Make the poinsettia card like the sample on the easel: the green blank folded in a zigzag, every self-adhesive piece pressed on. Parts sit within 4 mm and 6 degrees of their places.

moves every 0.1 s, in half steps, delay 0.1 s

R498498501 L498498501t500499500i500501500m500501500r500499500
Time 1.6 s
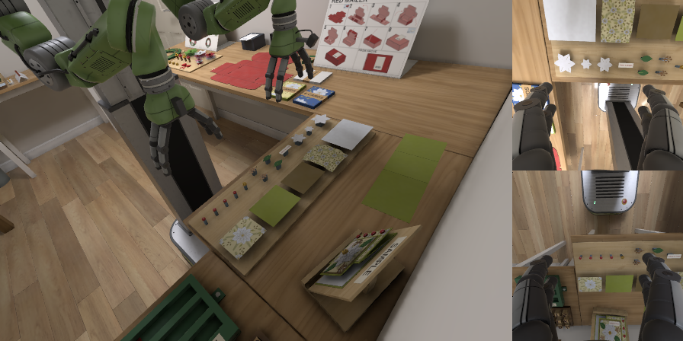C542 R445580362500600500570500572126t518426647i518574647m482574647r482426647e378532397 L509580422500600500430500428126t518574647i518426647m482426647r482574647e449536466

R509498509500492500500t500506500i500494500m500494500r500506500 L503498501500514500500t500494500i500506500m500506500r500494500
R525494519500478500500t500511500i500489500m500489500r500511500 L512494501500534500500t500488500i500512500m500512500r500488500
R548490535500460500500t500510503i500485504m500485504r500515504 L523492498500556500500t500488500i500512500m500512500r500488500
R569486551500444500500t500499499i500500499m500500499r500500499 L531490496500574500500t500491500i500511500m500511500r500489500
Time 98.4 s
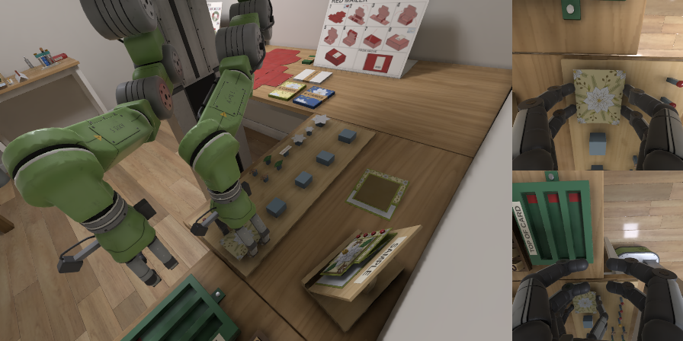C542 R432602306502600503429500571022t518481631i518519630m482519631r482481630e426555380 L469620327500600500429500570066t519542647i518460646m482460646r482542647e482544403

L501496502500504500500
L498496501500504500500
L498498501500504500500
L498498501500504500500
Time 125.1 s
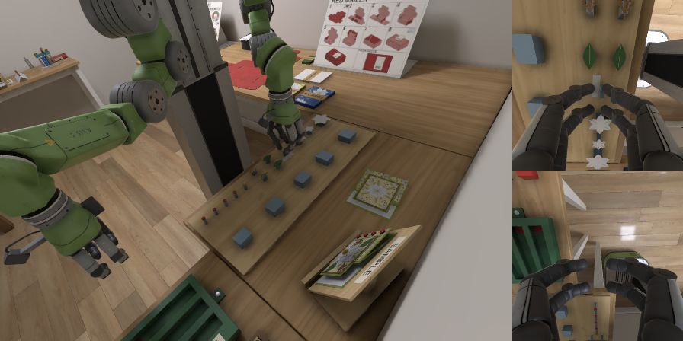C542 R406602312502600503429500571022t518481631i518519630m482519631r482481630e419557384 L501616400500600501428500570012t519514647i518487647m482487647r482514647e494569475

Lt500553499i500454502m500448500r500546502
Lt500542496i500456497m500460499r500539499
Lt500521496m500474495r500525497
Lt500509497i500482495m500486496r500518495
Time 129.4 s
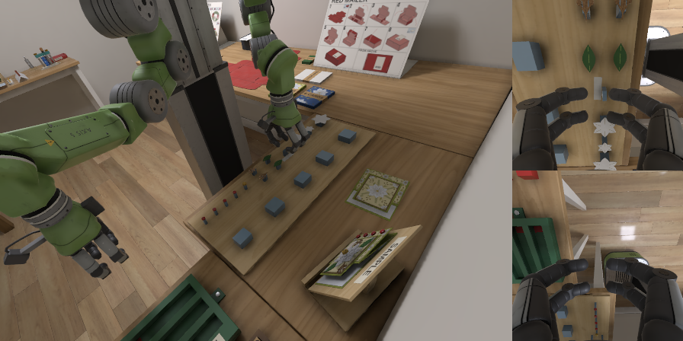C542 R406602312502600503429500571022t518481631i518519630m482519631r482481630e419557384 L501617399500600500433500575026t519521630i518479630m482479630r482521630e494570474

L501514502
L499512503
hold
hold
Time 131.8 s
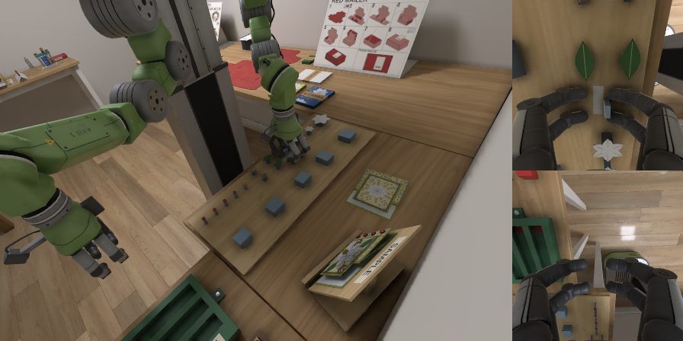C542 R406602312503600502429500571022t518481631i518519630m482519631r482481630e419557384 L501627399500600500434500575022t519519631i518480631m482480630r482519631e494575475

Lt500497500i500504500m500504500r500496500
hold
Lt500501500i500501500m500501500r500499500
Lt500499498i500504498m500504498r500496498
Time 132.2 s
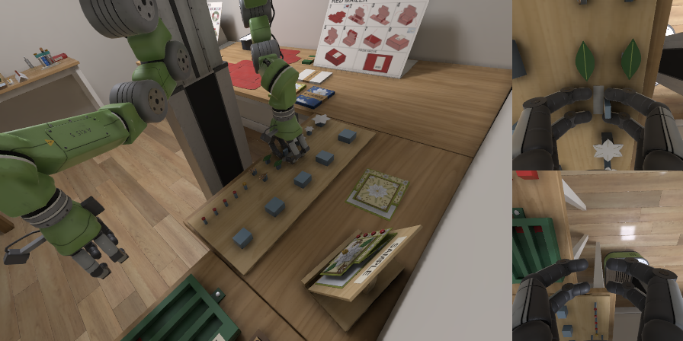C542 R406602312503600502429500571022t518481631i518519630m482519631r482481630e419557384 L501627399500600500434500575013t519515631i518486630m482486630r482514630e494575475

Lt500499499
hold
Lt500499500r500497499
Li500502500
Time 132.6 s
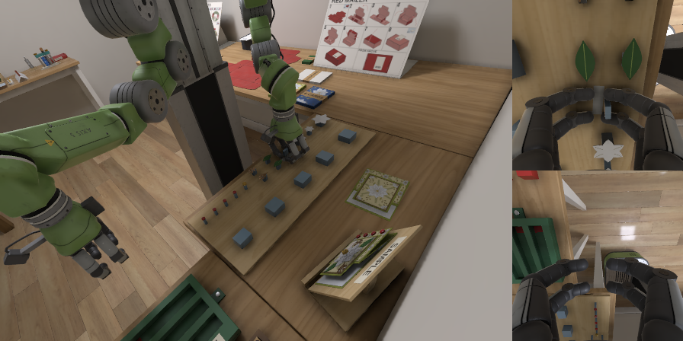C542 R406602312502600503429500571022t518481631i518519630m482519631r482481630e419557384 L502628399500600500434500575010t519514629i518488629m482487629r482512629e494575475

hold
hold
hold
L499492503
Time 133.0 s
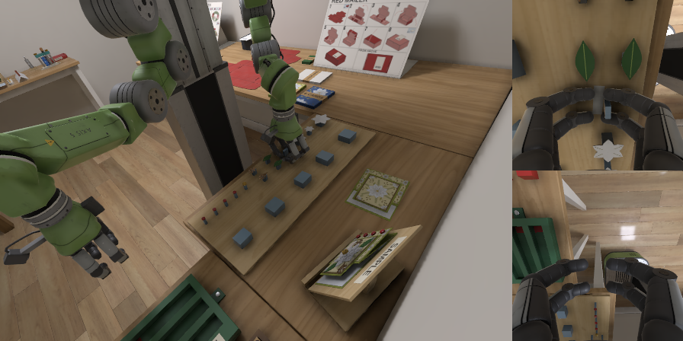C542 R406602312502600503429500571022t518481631i518519630m482519631r482481630e419557384 L502628399500600500434500575009t519514629i518489630m482487629r482512630e494575475

L501484502
L501476502
L501474502
L509476500500498500500
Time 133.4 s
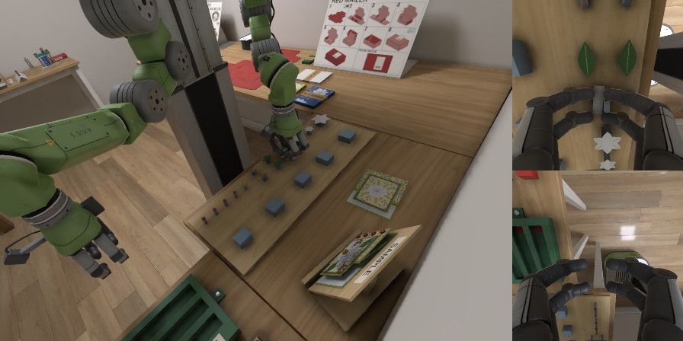C542 R406602312502600503429500571022t518481631i518519630m482519631r482481630e419557384 L502624399500600500434500575009t519514629i518489630m482487629r482512630e494574475

L521480496500496500500
L536488491500494500500
L546494488500494500500
L549498486500494500500
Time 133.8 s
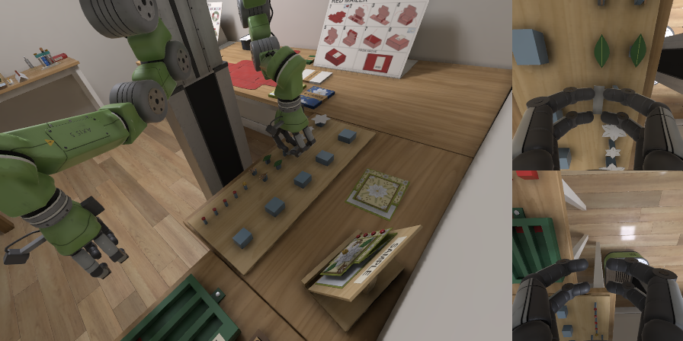C542 R406601312503600502429500571022t518481631i518519630m482519631r482481630e419557384 L507621397500600500432500573009t519514629i518489630m482487629r482512630e494572472

L549498486499494498500
L550498488499492498500e511506477
L548498489499492498500e512506476
L544498489500494500500e512502476
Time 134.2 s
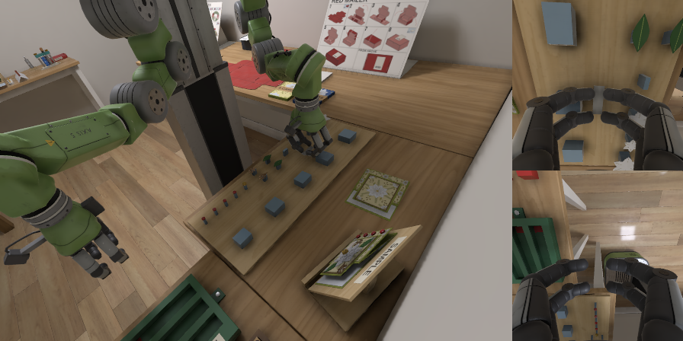C542 R406602312502600502429500570022t518481631i518519630m482519631r482481630e419557384 L518621394500600500428500569009t519514629i518489630m482487629r482512630e496572467

L536498491500496500500e511500481
L521498496e506500490
Le501500497
hold
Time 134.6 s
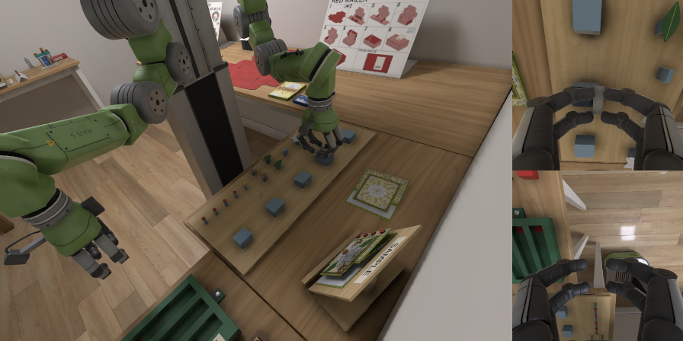C542 R406602312502600503429500570022t518481631i518519630m482519631r482481630e419557384 L524620392499600500426499567009t519514629i518489630m482487629r482512630e499572463

hold
L501504502
L502508499
L502508499
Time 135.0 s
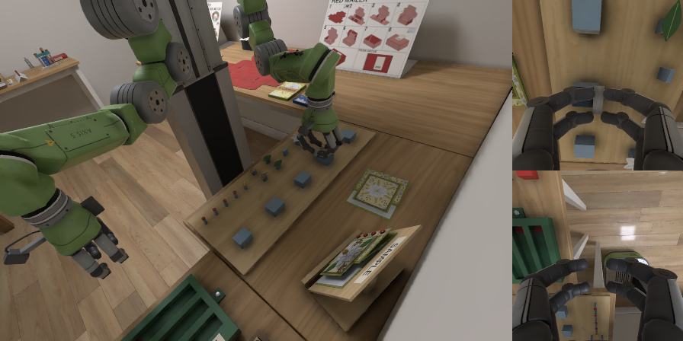C542 R406602312502600502429500571022t518481631i518519630m482519631r482481630e419557384 L524621392500600500426500568009t519514629i518489630m482487629r482512630e498572463

hold
L499502503
hold
Lt500502500i500498500m500499500r500501500
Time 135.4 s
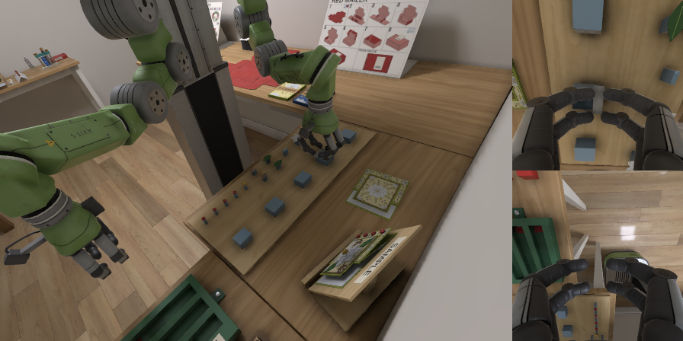C542 R406602312502600503429500571022t518481631i518519630m482519631r482481630e419557384 L524622392500600500426500568009t519514629i518489630m482487629r482512630e499573463

Lt500506502i500493501m500494501r500506501
Lt500508501i500489501m500490501r500510501
Lt500507501i500490501r500510501
hold
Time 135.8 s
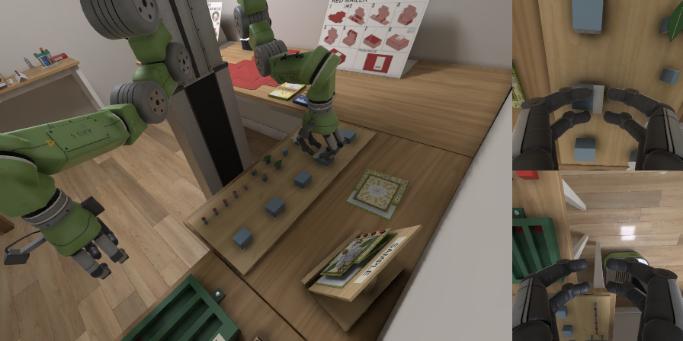C542 R406602312502600503429500571022t518481631i518519630m482519631r482481630e419557384 L524622392500600500426500568022t519520631i518482631m482481630r482519631e499573463

Lr500503500
hold
Li500499500
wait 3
L498496501491502491500
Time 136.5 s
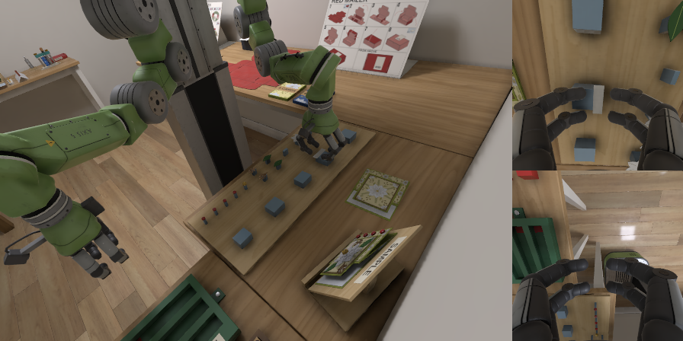C542 R406602312502600503429500571022t518481631i518519630m482519631r482481630e419557384 L524622392500600500426500568029t519523631i518477631m482477630r482523631e499573463

L497494499485506483500
L497496499481506480500
L497498499478504480500
L500502500478502478500
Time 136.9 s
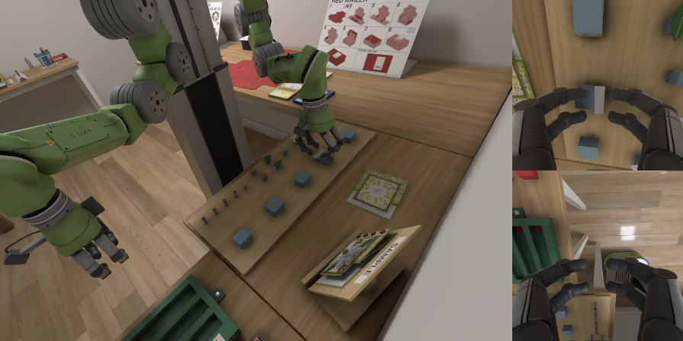C542 R406602312502600503429500571022t518481631i518519630m482519631r482481630e419557384 L524621391509599491429513569030t519523631i518477631m482477630r482523631e496576468

L501504502478500478500
L501508502480500479500
L501510502481500480500
L502506499487500487500
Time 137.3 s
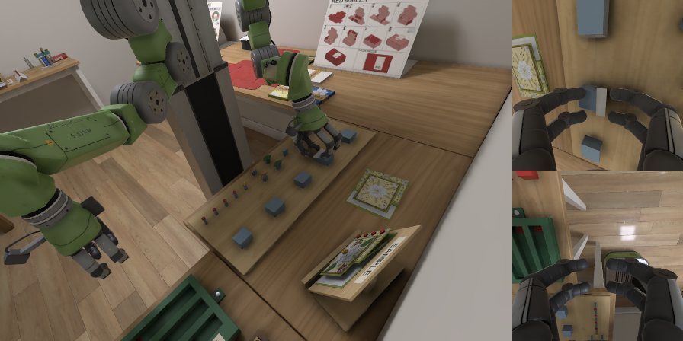C542 R406602312502600503429500571022t518481631i518519630m482519631r482481630e419557383 L525622390525594476433535566030t519523631i518477631m482477630r482523631e493581479

L504502498
L504500498
hold
hold
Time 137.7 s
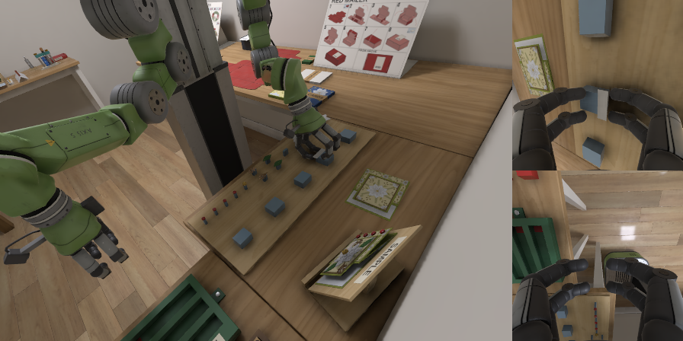C542 R406601312502600502429500571022t518481631i518519630m482519631r482481630e419557384 L526623389530591470436543564030t519523631i518477631m482477630r482523631e493582482

hold
L503498501
L504496498
L502494499
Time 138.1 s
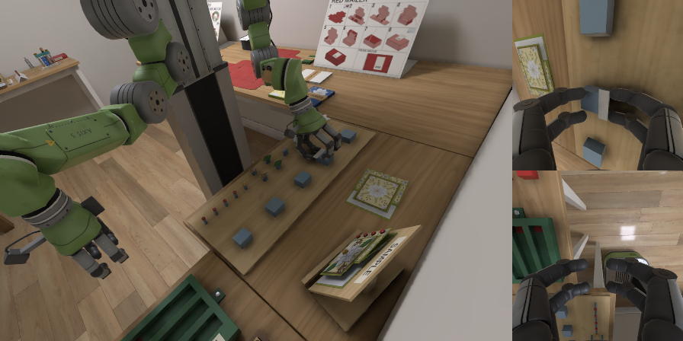C542 R406601312502600503429500571022t518481631i518519630m482519631r482481630e419557384 L526623389530591470436542564030t519523631i518477631m482477630r482523631e493582482

L501492502
L499492503
L499492503
L499490503
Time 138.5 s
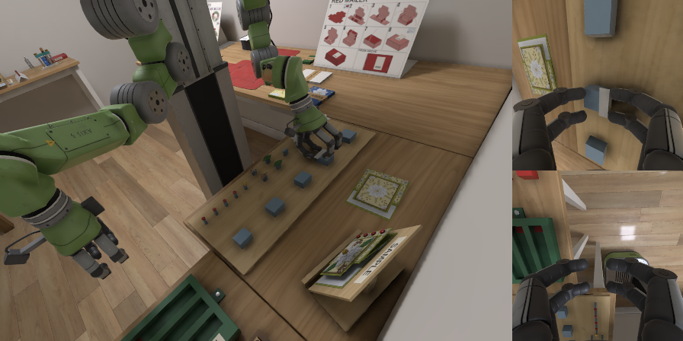C542 R406602312502600503429500571022t518481631i518519630m482519631r482481630e419557384 L526622389530591470436542564030t519523631i518477631m482477630r482523631e493582481

L501490502
L502492499
L502494499
L502496499
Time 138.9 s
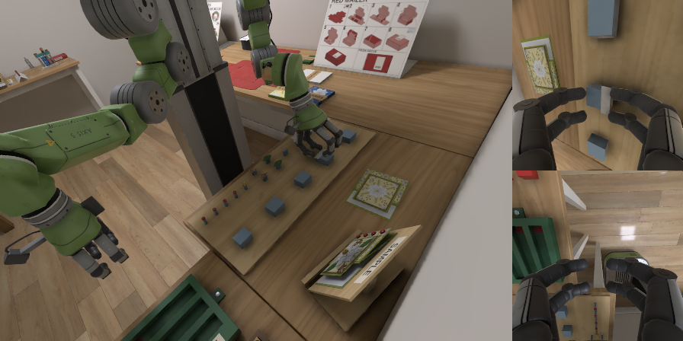C542 R406602312502600503429500571022t518481631i518519630m482519631r482481630e419557384 L526620388530591470436542564030t519523631i518477631m482477630r482523631e493581481

L504496500
L504496500
L504496498
L505498497
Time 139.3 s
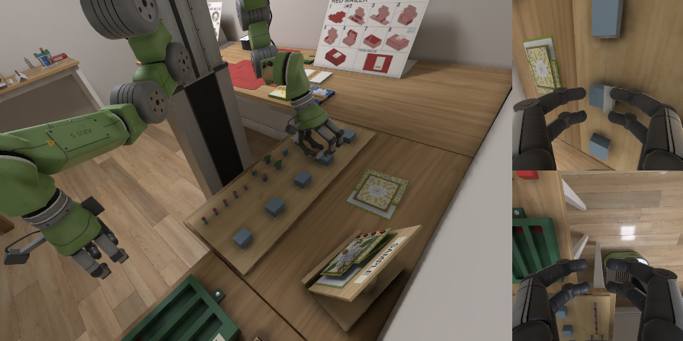C542 R406602312502600503429500571022t518481631i518519630m482519631r482481630e419557384 L527619388530591470436542564030t519523631i518477631m482477630r482523631e493581480

L505498497
L505498497
L505498497
L504498498
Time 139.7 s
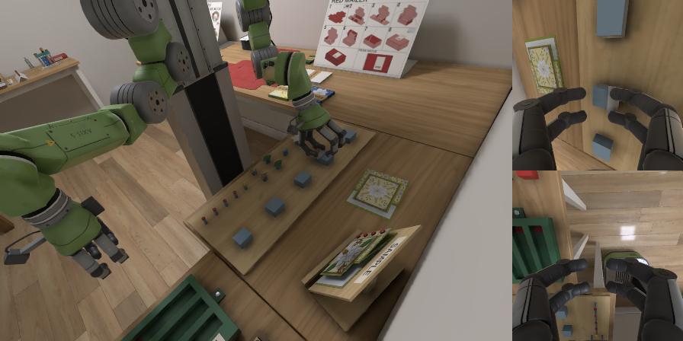C542 R406602312502600503429500571022t518481631i518519630m482519631r482481630e419557384 L528619387530591471435542564030t519523631i518477631m482477630r482523631e493581479

L504498498
hold
hold
hold
L496494500507498501500t500499500i500501500r500499500
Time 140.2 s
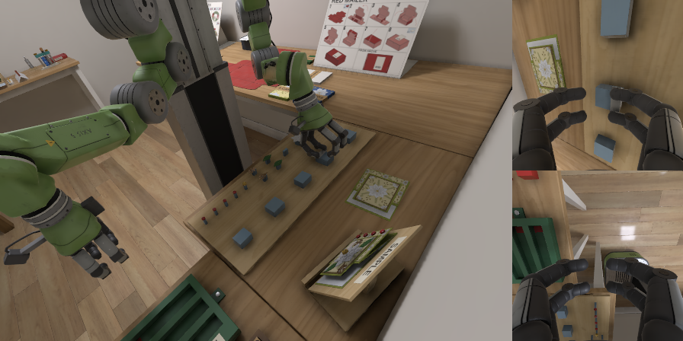C542 R406602312502600503429500571022t518481631i518519630m482519631r482481630e419557384 L529619386530591470435542564030t519523631i518477631m482477630r482523631e493581478

L490490498515498499500t500497499i500504499m500504499r500496499
L487492496524496499500t500498500i500502500m500502500r500498500
L482498496531494500500t500499499i500502499r500498499
L481500494533494499500t500497499i500505498m500505498r500495498
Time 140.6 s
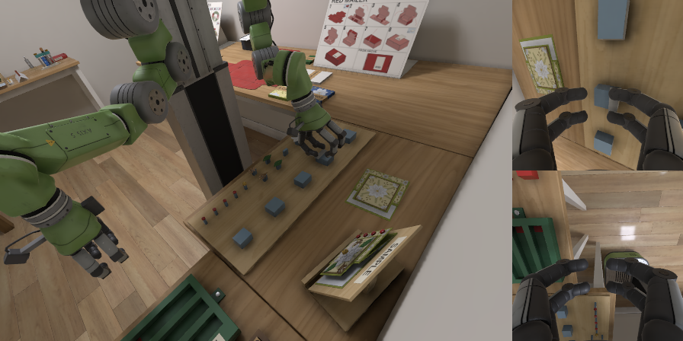C542 R406601312502600502429500571022t518481631i518519630m482519631r482481630e419557384 L527618386531593481435536567025t519521630i518479630m482479630r482521630e495579471

L482502496535494498500t500501500i500501500m500501500r500499500
L482506496535494498500t500499500i500503499m500504499r500496499
L482510496533494499500t500500501i500499501m500499501r500501501
L481512494533494499500t500498500i500502500m500502500r500498500
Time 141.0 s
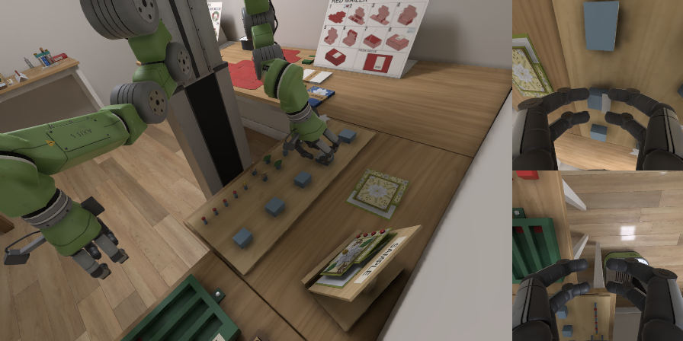C542 R406602312502600502429500571022t518481631i518519630m482519631r482481630e419557384 L523619385533594507432519571022t519520630i518482629m482482630r482518630e496573457

L482514496531494500500t500499500i500499501m500499501r500501501
L485514496527496500500m500499501r500501501
L489514501518498500500
L495508503509498500500
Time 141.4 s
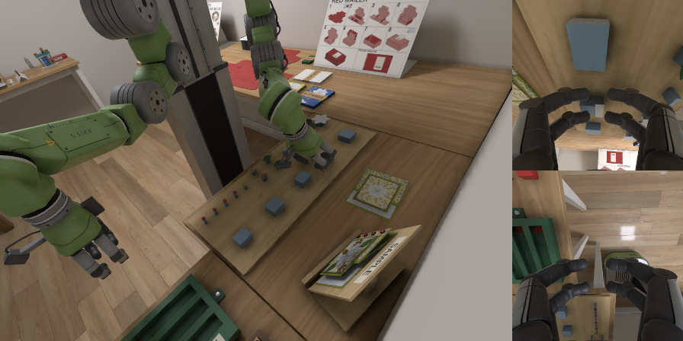C542 R406602312502600502429500571022t518481631i518519630m482519631r482481630e419557384 L520622384533590529429503570021t519519630i518482630m482482630r482518630e495567443

hold
hold
L499502503
L499504503e500494500
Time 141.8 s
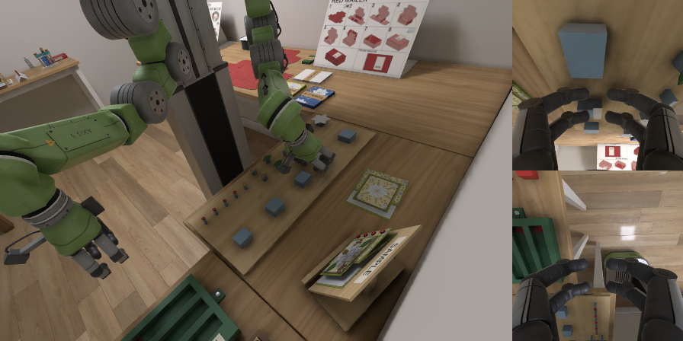C542 R406601312502600502429500571022t518481631i518519630m482519631r482481630e419557384 L519623384533588534428500570021t519519630i518481630m482481631r482519631e495566440

L499504503e500492500
L499504503e500494500
Le500498500
hold
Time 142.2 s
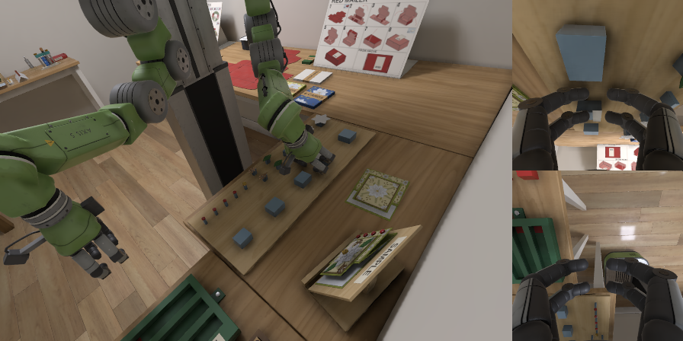C542 R406602312502600503429500571022t518481631i518519630m482519631r482481630e419557384 L519624384533588534428500570021t519519630i518481630m482481631r482519631e495565441

hold
Lt500497501i500502501m500503500r500497500
Lt500495501i500504501m500505500r500495500
Lt500495500i500505500r500495500
Lt500496500i500505500m500505500r500495500
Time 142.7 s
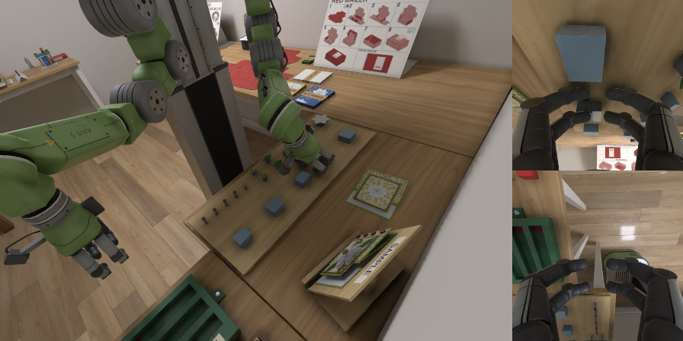C542 R406602312502600503429500571022t518481631i518519630m482519631r482481630e419557384 L519624384533588533428500570016t519516631i518483631m482484631r482516631e495565441

Lt500497500i500505500m500504500r500496500
Lt500502500i500501500m500501500r500499500
Lt500500499i500503499m500503499r500497499
Lt500499499
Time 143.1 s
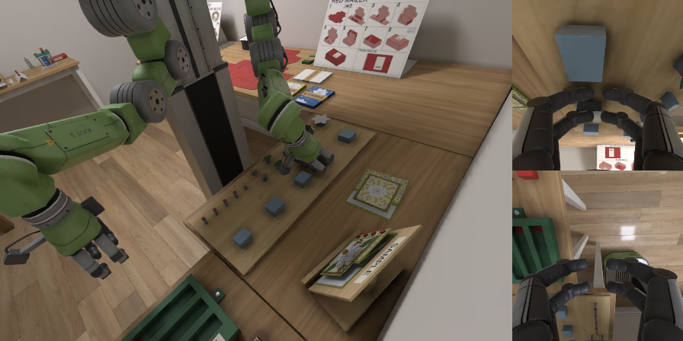C542 R406602312502600503429500571022t518481631i518519630m482519631r482481630e419557384 L519624384533588533428500570010t519514631i518488631m482488631r482512631e495565441

Li500503499
Lt500499500
hold
hold
L501492502t500499501i500498501m500501500r500499500
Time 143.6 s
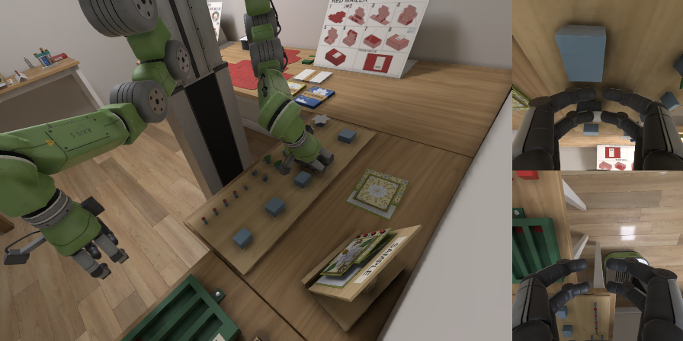C542 R406602312502600503429500571022t518481631i518519630m482519631r482481630e419557384 L519624384533588533428500570006t519512630i518490630m482488631r482512631e495565441

L501484502498500501500
L504482507491500509500m500502500
L507480510484500517500r500498499
L513478512478500522500m500502499
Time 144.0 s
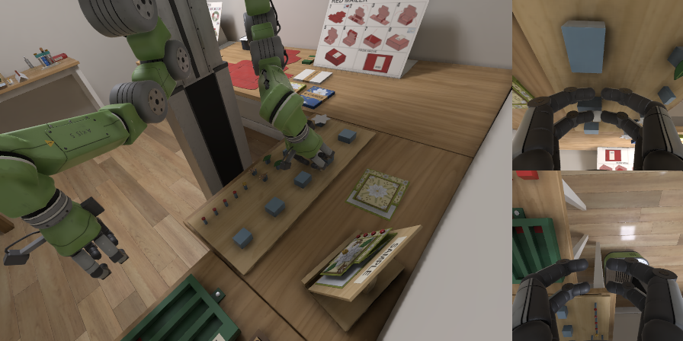C542 R406602311503600503429500571022t518481631i518519630m482519631r482481630e419557384 L519621385529591529429500570006t519511631i518489631m482488631r482512631e496564442

L513478513474500524500
L514480515474500524500
L514482515474500524500r500497499
L516486514475500526500m500503499
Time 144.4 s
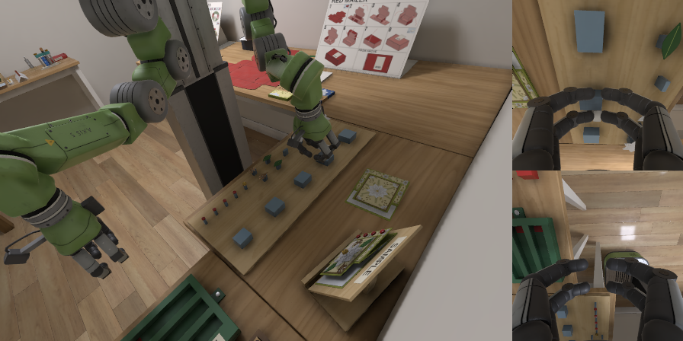C542 R406601312503600503429500571022t518481631i518519630m482519631r482481630e419557384 L522617387512599511429500570006t519511631i518489631m482488631r482512631e498565453

L516490514475500526500
L514492515473500527500m500503498r500497498
L514492515472500525500
L517492516474500524500
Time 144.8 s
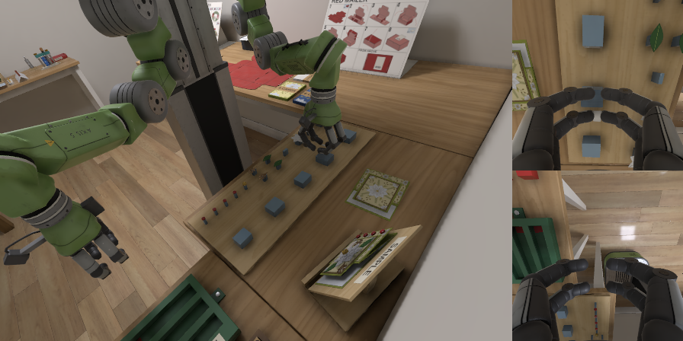C542 R406602312503600503429500571022t518481631i518519630m482519631r482481630e419557384 L524615389492599492429500570006t519511631i518489631m482488631r482512631e499567463

L517494516475500526500r500496498
L515494517475500526500m500504498
L514494515474500524500
L514494515474500524500
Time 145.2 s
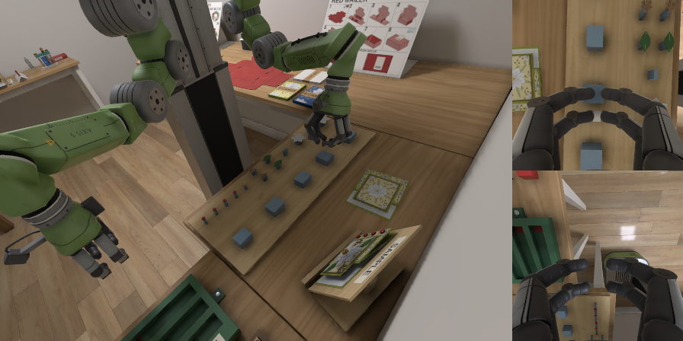C542 R406602312503600503429500571022t518481631i518519630m482519631r482481630e419557384 L527613391473592473429500570006t519511631i518489631m482488631r482512631e499568469

L514496515473500527500
L512498514473500527500
L511498512474500524500r500495498
L511498512474500524500m500505497r500495497e507516501
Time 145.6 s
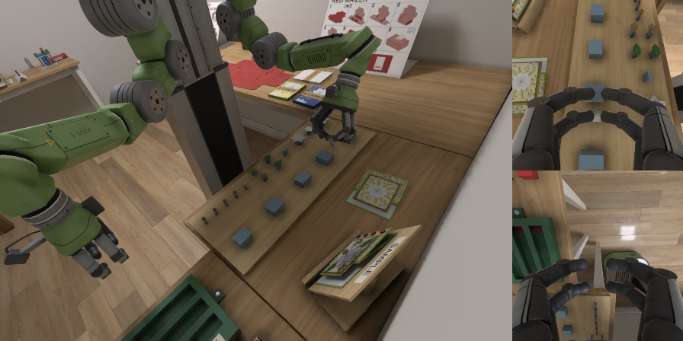C542 R406601312502600503429500571022t518481631i518519630m482519631r482481630e419557384 L529612393457578456429500570006t519511631i518489631m482488631r482512631e499570471

L509500513475500526500e511518499
L508500512475500526500e513512498
L508500512472500525500e514506497
L510502511472500525500m500506497e518508495
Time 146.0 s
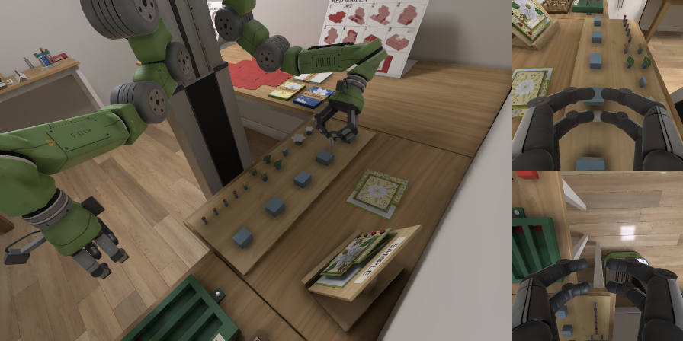C542 R406602312502600503429500570022t518481631i518519630m482519631r482481630e419557384 L531611395443559442429500570006t519511631i518489631m482488631r482512631e501572471

L508502512475500526500e521508496
L508500512475500526500r500494497e522508495
L508500512474500524500
L507500510474500524500
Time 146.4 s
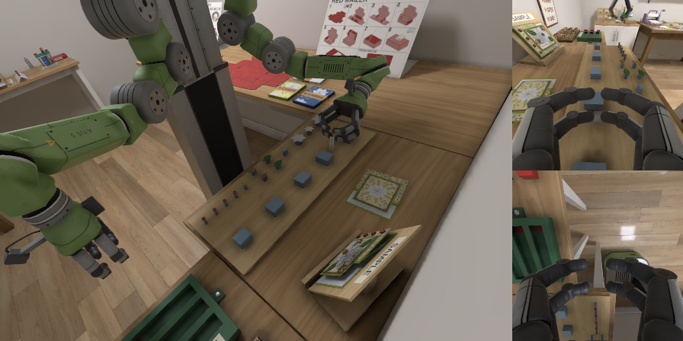C542 R406602312502600503429500571022t518481631i518519630m482519631r482481630e419557384 L533611397434535433429500570006t519511631i518489631m482488631r482512631e505574471

L506500508478500522500
L504500507487500513500
Lm500507496r500494496
hold
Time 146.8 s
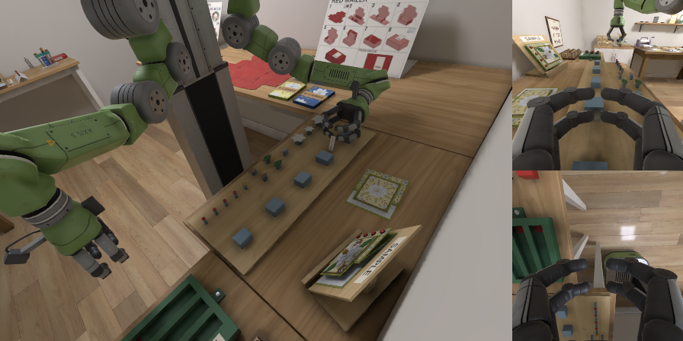C542 R406601312502600502429500571022t518481631i518519630m482519631r482481630e419557384 L534611398431517430429500570006t519511631i518489631m482488631r482512631e510575469

Lr500493496
hold
hold
L500502500
L500506500m500508496
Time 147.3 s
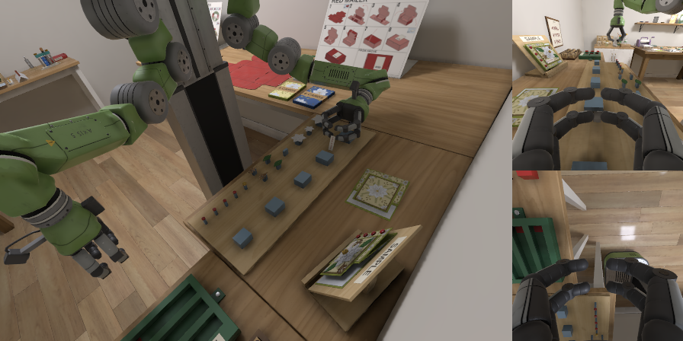C542 R406601312502600502429500571022t518481631i518519630m482519631r482481630e419557384 L534611398431517430429500570006t519511631i518489631m482488631r482512631e510575469

L499508503
L499508503r500492496
hold
Lt500504500i500497500m500505496r500496497
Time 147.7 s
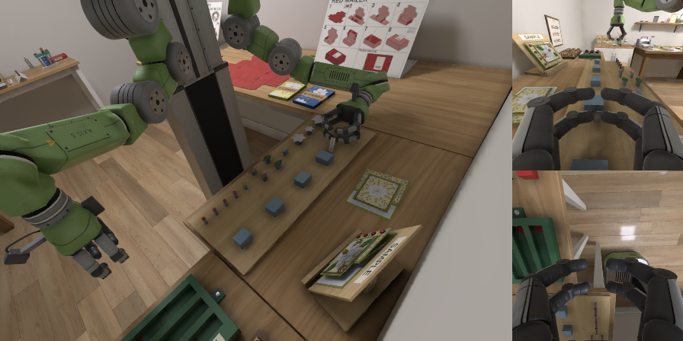C542 R406601312502600502429500571022t518481631i518519630m482519631r482481630e419557384 L534613398431517430429500570006t519511631i518489631m482488631r482512631e510576469

Lt500509500i500491500m500498496r500502497
Li500492500m500497496r500503497
Lm500495498r500504498
Lm500494501r500506501
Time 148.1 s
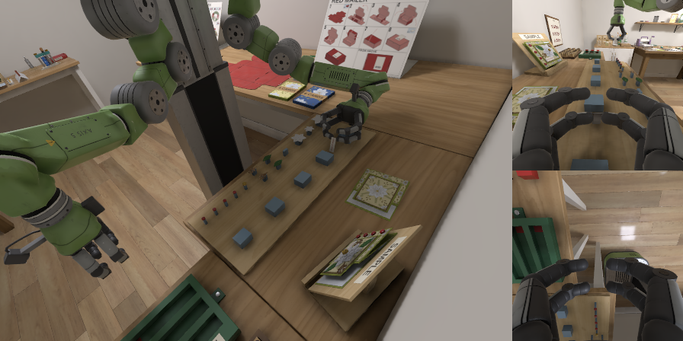C542 R406601312502600502429500571022t518481631i518519630m482519631r482481630e419557384 L534613398431517430429500570021t519519631i518482631m482486627r482514628e510576469

Lm500495503r500505502
Lm500496503
Lr500502502
hold
